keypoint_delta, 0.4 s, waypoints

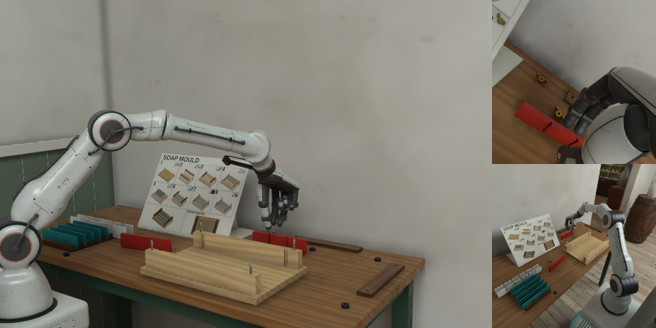R 76 456 1650, -1 100 0, 56 1 83, 26, tips 21 43 177, 33 90 178, 9 90 178, -14 57 93, -30 56 84. Base. Camera 558, 0 16 99, 100 2 0

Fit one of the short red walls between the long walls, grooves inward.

R520520524502501498507499506t500498500i500501500m500501500r500500500l500500500 B500500500
